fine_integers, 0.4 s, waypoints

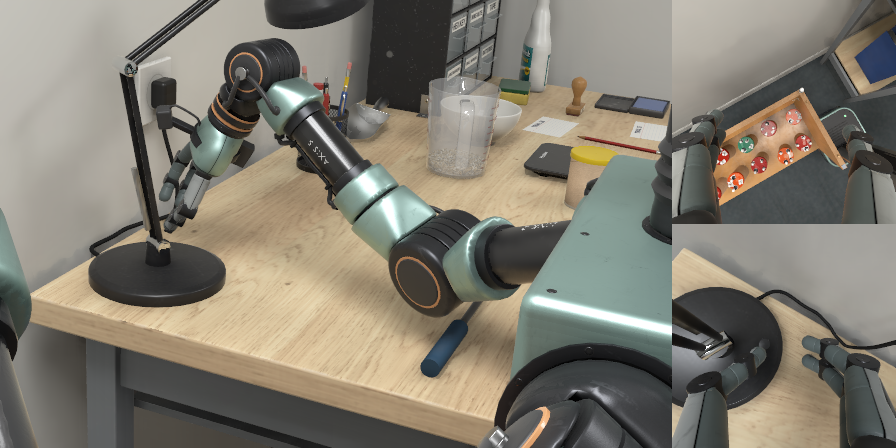R 700 -442 67, 51 -2 -86, 45 -85 28, 39, tips 0 -29 146, 12 28 147, -12 28 147. L 400 369 216, 33 -20 -92, -53 -85 -1, 126, tips 0 75 145, 12 -74 147, -12 -74 147. Camera 33 702 570, 34 -87 -36, -92 -38 7
70027,-44168,6747,27775,7854,7517,3925,0,-2875,14563,1151,2760,14661,-1152,2760,14661,39976,36874,21582,28691,-8326,5741,12610,0,7515,14544,1152,-7410,14652,-1151,-7410,14652

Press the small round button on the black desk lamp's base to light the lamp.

71676,-44314,4959,27772,7854,7519,3954,0,-2907,14569,1152,2800,14668,-1151,2800,14668,40039,36885,21560,28693,-8328,5751,12610,0,7516,14543,1152,-7410,14652,-1152,-7410,14652
